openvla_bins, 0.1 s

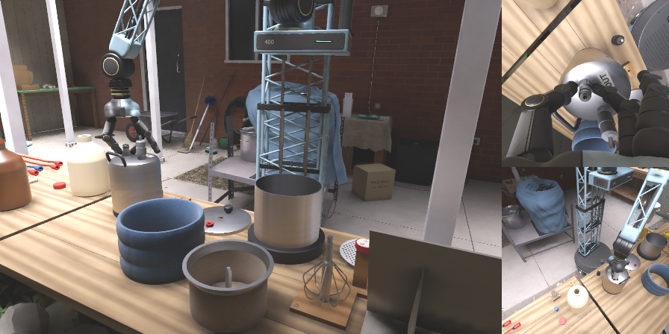R -436 -63 1170, -1 96 29, 93 -10 36, 23, tips 0 -25 176, 30 99 175, 0 22 177, -30 101 174. Camera 507, 1 -96 -29

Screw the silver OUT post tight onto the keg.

128 128 128 127 136 130 39 128 127 128 128 129 128 128 130 128 128 128 128
